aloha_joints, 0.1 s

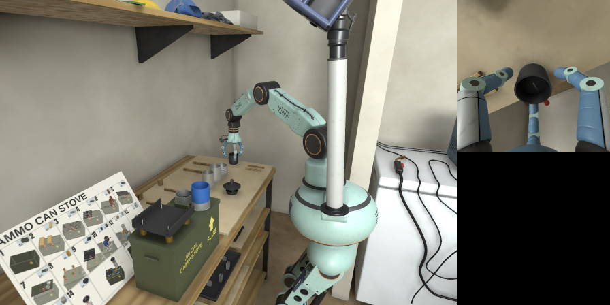R joints 37 57 62 4 56 20, 508 -401 61, 0 -1 -100, 50 -86 1, 77, tips 0 -47 147, 40 23 146, -41 23 147. Torso joints 303. Base. Camera -66 1107 659, 35 -87 -34, -93 -37 0
[0.653, 1.002, 1.076, 0.071, 0.975, 0.352, 0.54, 0.000, -0.047, 0.147, 0.040, 0.023, 0.146, -0.041, 0.023, 0.147, 0.303, 0.000, 0.000, 0.000]

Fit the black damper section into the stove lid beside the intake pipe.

[0.653, 1.002, 1.076, 0.071, 0.974, 0.352, 0.53, 0.000, -0.044, 0.147, 0.038, 0.022, 0.146, -0.039, 0.022, 0.147, 0.303, 0.000, 0.000, 0.000]
